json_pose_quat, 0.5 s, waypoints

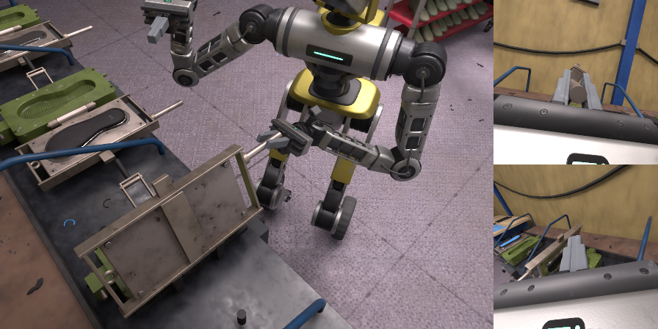R 336 -350 448, 97 24 -7, 24 -97 3, 0. L 354 -58 260, 82 -34 46, -37 -93 -2, 18. Camera 898 159 876, -57 -28 -77, -44 90 0
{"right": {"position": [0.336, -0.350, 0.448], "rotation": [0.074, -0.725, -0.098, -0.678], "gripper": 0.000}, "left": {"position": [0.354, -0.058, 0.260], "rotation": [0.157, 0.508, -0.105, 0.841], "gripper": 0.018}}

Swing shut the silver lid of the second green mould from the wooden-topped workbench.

{"right": {"position": [0.388, -0.376, 0.395], "rotation": [0.013, -0.775, -0.116, -0.621]}, "left": {"position": [0.326, -0.141, 0.212], "rotation": [0.087, 0.400, -0.245, 0.879], "gripper": 0.001}}
